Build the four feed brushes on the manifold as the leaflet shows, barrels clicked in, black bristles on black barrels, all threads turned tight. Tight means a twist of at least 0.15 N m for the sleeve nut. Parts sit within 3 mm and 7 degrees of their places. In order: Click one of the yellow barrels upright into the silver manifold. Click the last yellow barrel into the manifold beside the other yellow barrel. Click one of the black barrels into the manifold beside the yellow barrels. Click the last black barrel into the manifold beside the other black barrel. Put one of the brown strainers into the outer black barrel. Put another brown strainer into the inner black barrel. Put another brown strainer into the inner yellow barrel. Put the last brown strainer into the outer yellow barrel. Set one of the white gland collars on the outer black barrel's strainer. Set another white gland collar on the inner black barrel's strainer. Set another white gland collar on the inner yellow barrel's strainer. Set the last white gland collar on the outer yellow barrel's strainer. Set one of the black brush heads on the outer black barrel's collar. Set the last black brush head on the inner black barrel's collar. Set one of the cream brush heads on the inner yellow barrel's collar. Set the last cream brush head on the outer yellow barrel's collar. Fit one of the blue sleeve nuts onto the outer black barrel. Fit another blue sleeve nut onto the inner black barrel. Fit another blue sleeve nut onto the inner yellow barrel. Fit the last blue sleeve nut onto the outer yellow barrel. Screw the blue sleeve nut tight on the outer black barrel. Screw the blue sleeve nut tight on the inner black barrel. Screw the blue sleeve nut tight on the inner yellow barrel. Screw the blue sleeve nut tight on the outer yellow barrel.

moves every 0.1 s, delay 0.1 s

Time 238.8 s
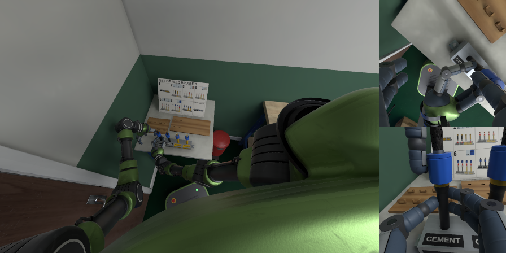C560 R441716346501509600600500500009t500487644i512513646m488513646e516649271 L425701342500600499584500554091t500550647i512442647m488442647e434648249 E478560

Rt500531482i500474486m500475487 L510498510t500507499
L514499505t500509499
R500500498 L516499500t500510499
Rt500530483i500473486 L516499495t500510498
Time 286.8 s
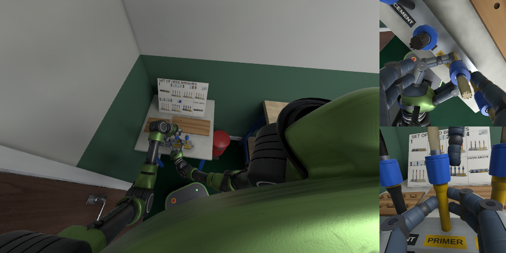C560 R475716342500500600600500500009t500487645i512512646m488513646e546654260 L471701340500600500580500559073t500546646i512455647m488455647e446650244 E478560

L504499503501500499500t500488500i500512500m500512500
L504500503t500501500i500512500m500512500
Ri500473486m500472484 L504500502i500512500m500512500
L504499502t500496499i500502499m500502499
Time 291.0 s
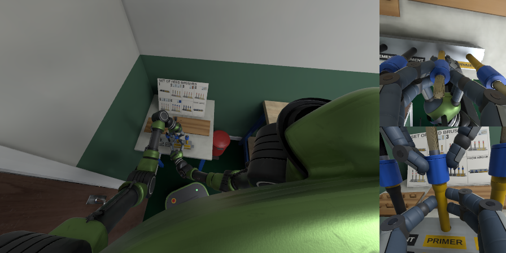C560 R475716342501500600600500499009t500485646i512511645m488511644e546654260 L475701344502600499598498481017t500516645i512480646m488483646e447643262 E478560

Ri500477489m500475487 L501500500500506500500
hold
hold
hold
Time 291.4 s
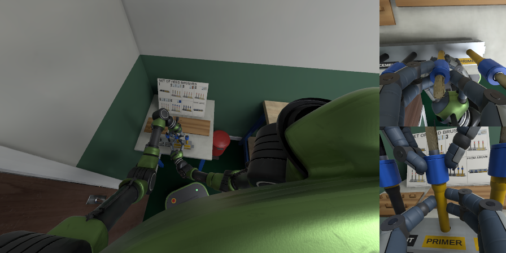C560 R475716342501500600600500499009t500484647i512510645m488511644e546654260 L475701344502600499596497473017t500516645i512480646m488483646e447643263 E478560

Rt500518492i500488496m500487495 L501500499500501500500
Rt500501500i500499500m500499500 L501500498500502500500
Rt500499500i500501500m500501500 L502500497500504500500
Rt500498499i500502500m500502500 L502500497500506500500
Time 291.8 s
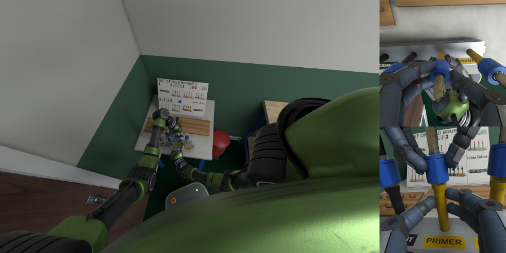C560 R475716342501500600600500499013t500483647i512512645m488512645e546654260 L476701344502600499596498472017t500516645i512480646m488483646e447643264 E478560

Rt500497499i500503500m500503500 L502500497500508500500
Rt500493499i500506500m500507500 L501500498500510500500
Rt500495499i500508500m500509501
Rt500498500i500508501m500508502
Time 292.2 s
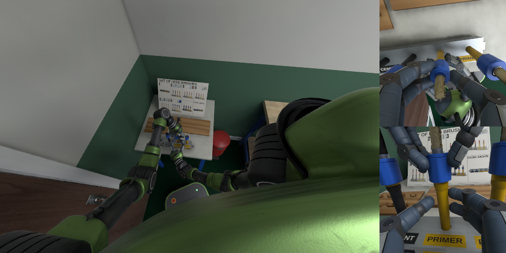C560 R475717342500500600600500500024t500477646i512518645m488519645e547654260 L476701343502600499593498463017t500516645i512481646m488483646e448642265 E478560

Rt500500499i500503501m500502502
Rt500501500m500499501
L500500498500501499500
hold
hold
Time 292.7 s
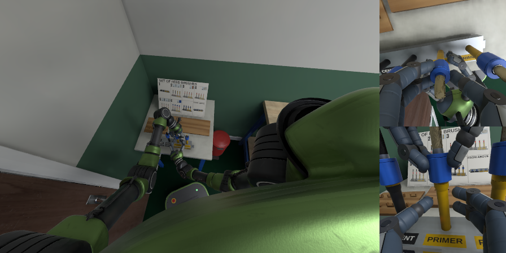C560 R475717342500500600600500500026t500478646i512521646m488521647e547654260 L476701343502600499592498462017t500516645i512481646m488483646e448642265 E478560

hold
L500500499500500500500
Li500520492
R499499498
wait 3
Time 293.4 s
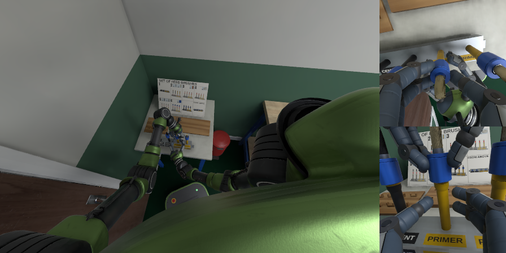C560 R475716342500500600600500500026t500478646i512521646m488521647e547654260 L476701343502600499592498462017t500516645i512481646m488483646e448642265 E478560

Lt500484494i500515495m500514495
R500500498 Lt500495498i500505499m500505499
R500500491 Lt500501500i500499500m500499500
R501500482 L500499498t500502500i500498500m500498500
R507499472501499500500 L500493498t500502500i500497500m500496500
R516499467501498501500 L500486498t500503500i500496500m500496500
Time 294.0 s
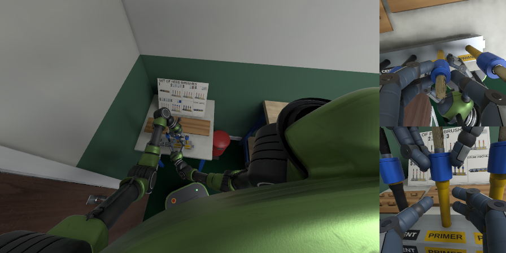C560 R475717338500500600600500500026t500478646i512521646m488521647e549654259 L476701343502600499592498462022t500519645i512479646m488481646e448642264 E478560

R532499471501497501500 L500475499t500513500i500487500m500488500
R546499481 L501466499501499500500t500521500i500481500m500481500
R546499499 L502459498503494501500t500526500i500476500m500475500
R536498515500502500500 L504458497505487501500t500527500i500474500m500473500
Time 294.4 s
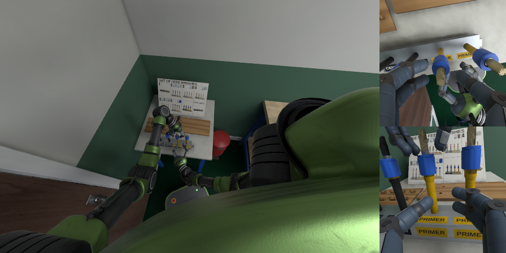C560 R486717330497500600600501503026t500478646i512521646m488521647e561652255 L476693343502600500593498462052t500535646i512464647m488466647e448642264 E478560

R521499524500503499500 L508468495505478502500t500520500m500480500
R509499525500503499500 L512480493504471502500
R502499518 L517494490503466501500
R500499509 L520501489501464500500
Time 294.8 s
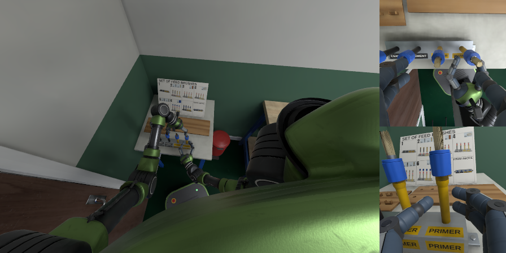C560 R493716338500500600600500500026t500478646i512521646m488521647e559652252 L479684342499600505599502486098t500558646i512443647m488443647e449646257 E478560

L522508489499463498500
L521513490498464496500
L516519491497465495500
L511523493496467496500
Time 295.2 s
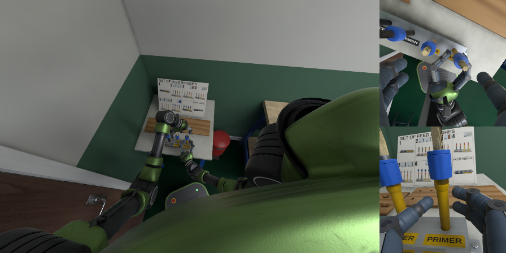C560 R493716339500500600600500500026t500478646i512521646m488521647e559652252 L486687339499600503596500528099t500559646i512442647m488443647e450649249 E478560

L505527495497473498500
L501530497498480500500
L499529497500487501500
L499524498
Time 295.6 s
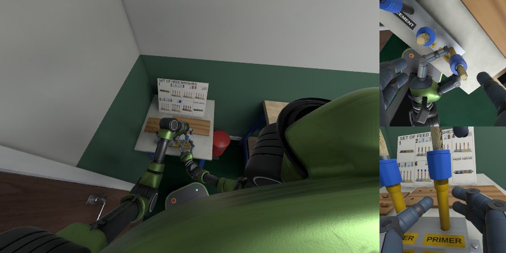C560 R493716339500500600600500500026t500478646i512521646m488521647e559652252 L488696338501600499584500555099t500559646i512442647m488443647e450650245 E478560

L499516498501496501500
L499508498
hold
hold
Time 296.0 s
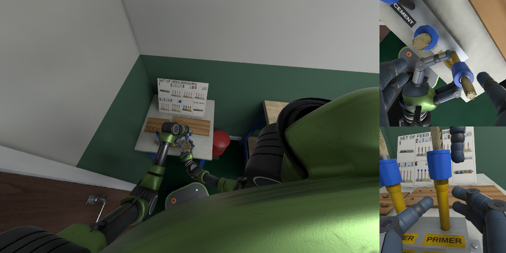C560 R493716339500500600600500500026t500478646i512521646m488521647e559652252 L487701337500600500581500559099t500559646i512442647m488443647e449650244 E478560

hold
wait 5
Rt500506500i500496500m500495500 L498500498
L496500497500499500500
Rt500506500i500495500m500495500 L495500496
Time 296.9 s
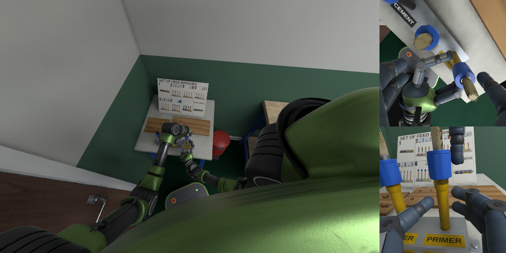C560 R493716339500500600600500500019t500482646i512519646m488518647e559652252 L487701337500600500581500559099t500559646i512442647m488443647e449650244 E478560

Rt500506500i500495500m500495500 L495500496
Rt500506500i500495500m500495500 L494499495500501500500
Rt500501499i500495500m500499500 L493499493
R500500499t500508497i500496499m500494498 L495499489
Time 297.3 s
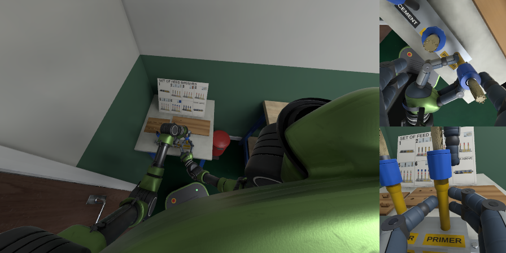C560 R493716339500500600600500500013t500485647i512515647m488515647e559652252 L485701336500600500581500559100t500560645i512442647m488443647e448651242 E478560

Rt500521489i500487494m500485493 L499500486
R500501500t500532481i500479489m500477488 L500500484
Rt500533479i500476488m500475487 L499500484
Rt500532480 L495500485t500495501
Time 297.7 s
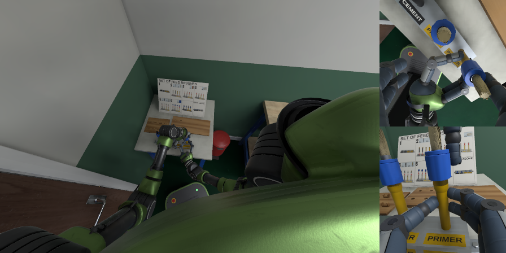C560 R492716339500500600600500500009t500487645i512513646m488513646e559653252 L485701332500600500581500559104t500563645i512442647m488443647e448652239 E478560

L491500488
L487500492t500493501
Ri500477489 L485500496t500492501
L484500502t500491501
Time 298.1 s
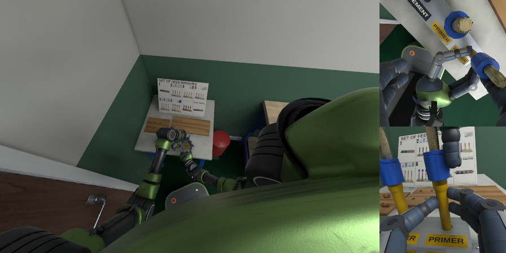C560 R492716340500500600600500500009t500487645i512512646m488513646e558653252 L482701329500600500582500558103t500562645i512442647m488443647e446653235 E478560

L484499507
L487499511t500495501
L490499515
L496499516t500502500
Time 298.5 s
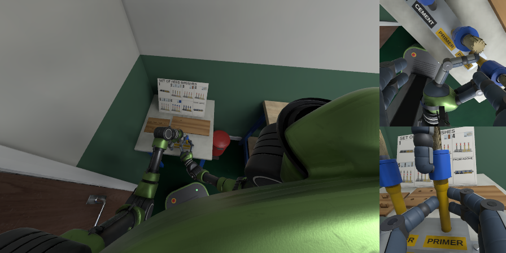C560 R493716340500500600600500500009t500487644i512514646m488513646e558653252 L477701332500600500582500558092t500552646i512442647m488443647e446652237 E478560

L501499515t500505500
Rt500531481i500475487 L505499513t500507500
L509499510t500508499
L513499506t500509499
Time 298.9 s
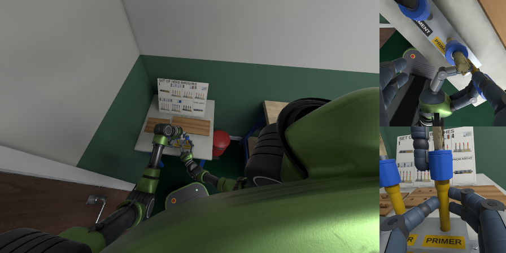C560 R493716340501500600600500499009t500488644i512514646m488514646e558653252 L478701336500600500581500559094t500553647i512442647m488443647e447651241 E478560

L515499502t500509498
Rt500530482m500474487 L516499497t500509498
L515499492t500507498
L512500487t500504499
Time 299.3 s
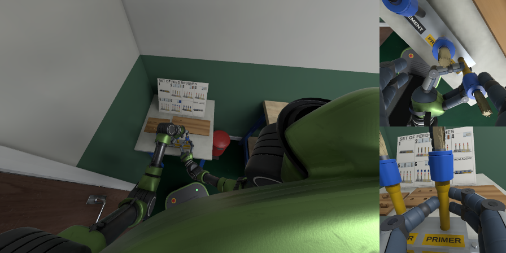C560 R493716339500500600600500500009t500488644i512514646m488514646e559653252 L482701336500600500581500559103t500563645i512442647m488443647e448651242 E478560

L509500484
L504500483t500498501
L500499484t500496501
L495500486t500494502
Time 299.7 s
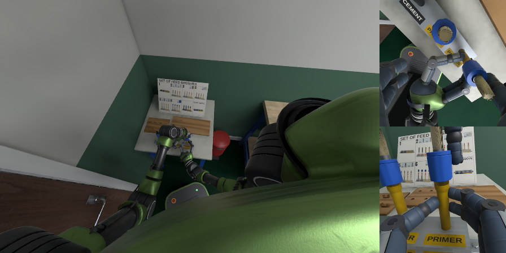C560 R492716339500499600600500500009t500488644i512514646m488514646e558653252 L485701332500600500581500559106t500566644i512442647m488443647e448652239 E478560

L491500489t500493502
L488500493t500492502
L485500496t500490502
L484500502t500490502
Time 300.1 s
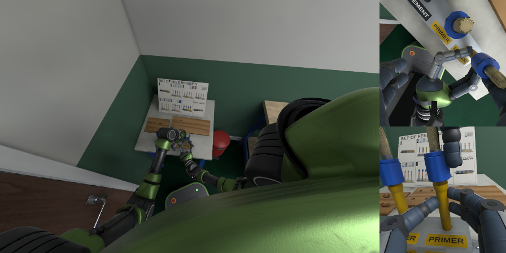C560 R492716340500500600600500500009t500487644i512513646m488514646e558653252 L482701329501600500582500558105t500564645i512442647m488443647e446653235 E478560

L484500507t500489502
L486499512t500492501
L490499515
L495499516t500502499
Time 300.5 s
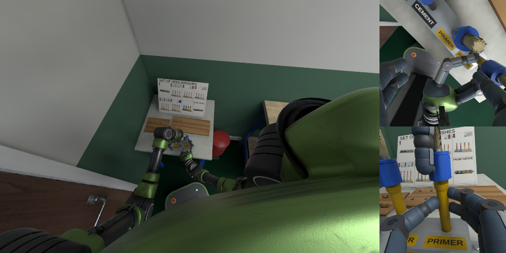C560 R493716340500500600600500500009t500487644i512514646m488514646e558653252 L477701332500600500582500558092t500551647i512442647m488443647e446652237 E478560

L501499515t500504499
L506499513t500506499
Rt500530483i500474487 L510498510t500508499
L513499506t500510499
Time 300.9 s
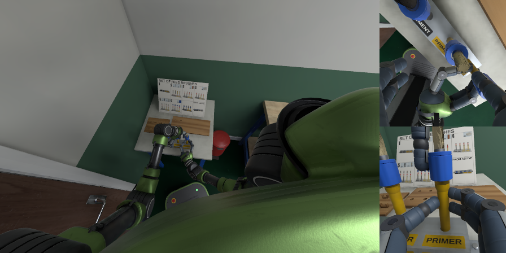C560 R493716340500500600600501500009t500488644i512514646m488514646e559653252 L478701336500600500581500559092t500552646i512442647m488443647e447651241 E478560

L515499502t500510499
L515499497t500510498
L515499492t500509498
hold
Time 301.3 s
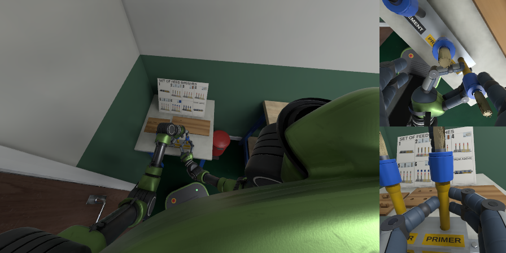C560 R493716339500499600600501500009t500488644i512514646m488514646e559653252 L482701336500600500581500559103t500563645i512442647m488443647e448651242 E478560

L506500494
Lt500498501
Lt500497501
Lt500496501
Rt500529484i500473486m500473486 Lt500495501
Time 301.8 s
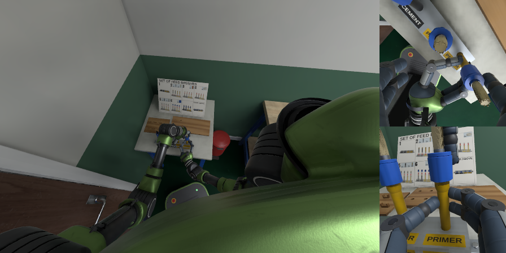C560 R493716339500499600600500500009t500488644i512514646m488514646e558653252 L484701335500600500581500559104t500564644i512442647m488443647e448651242 E478560

L501499496t500494501
R499500499 L502499492t500494501
R499500500 L502500487t500494501
L501500485t500493502
R499500501 L498500484
